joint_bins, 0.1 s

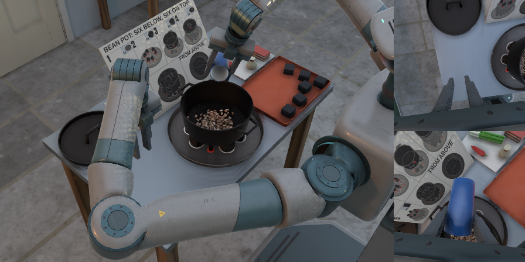R joints 113 22 -101 114 -91 78 -31, 580 -30 164, 33 3 -95, -80 -53 -29, 59. L joints 102 63 -83 114 102 -103 53, 514 364 184, 1 -1 -100, -1 -100 1, 29. Torso joints 570. Base. Camera -73 797 1040, 45 -50 -74, -74 -67 0

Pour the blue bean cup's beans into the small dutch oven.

118 141 135 124 139 117 116 97 128 128 128 128 128 128 128 59 128 128 128 128
